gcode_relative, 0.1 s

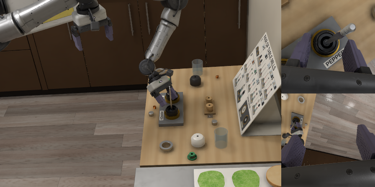R 524 34 1463, 0 0 -100, 0 -100 0, 94. L 290 391 937, 68 19 -71, 27 -96 0, 58. Base. Camera 1762 -337 2127, -76 31 -57, 44 89 -11

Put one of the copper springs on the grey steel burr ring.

T2 G91 G1 X-11.4 Y-2.8 Z-0.2 A0.0 B0.0 C3.4 S58.1
